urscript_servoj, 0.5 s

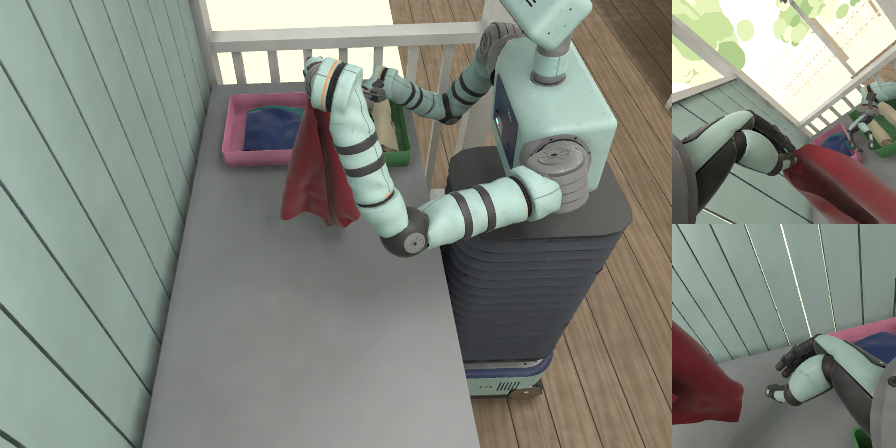R joints 17 23 -5 129 58 -72 90, 485 -115 186, 24 87 -43, 96 -27 0, 21, tips 13 22 105, 18 56 105, 3 56 105. L joints 82 35 -1 88 127 -119 29, 512 97 473, 13 -39 -91, -28 87 -41, 0, tips 13 -34 103, 17 -45 104, 4 -44 104. Torso joints 237. Base. Camera 483 920 1067, 0 -65 -76, -100 2 -2
servoj([0.3033, 0.4013, -0.0937, 2.2454, 1.0084, -1.2642, 1.5684]) # right
rq_move(187) # right
set_thumb([0.013, 0.022, 0.105]) # right
set_index([0.018, 0.056, 0.105]) # right
set_middle([0.003, 0.056, 0.105]) # right
servoj([1.4242, 0.6108, -0.0101, 1.5398, 2.2161, -2.0768, 0.4993]) # left
rq_move(255) # left
set_thumb([0.013, -0.034, 0.103]) # left
set_index([0.017, -0.045, 0.104]) # left
set_middle([0.004, -0.044, 0.104]) # left
set_torso([0.237])
set_base([0.000, 0.000, 0.0000])

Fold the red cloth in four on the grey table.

set_index([0.018, 0.057, 0.106]) # right
set_thumb([0.014, -0.044, 0.100]) # left
set_index([0.017, -0.039, 0.102]) # left
set_middle([0.004, -0.041, 0.103]) # left
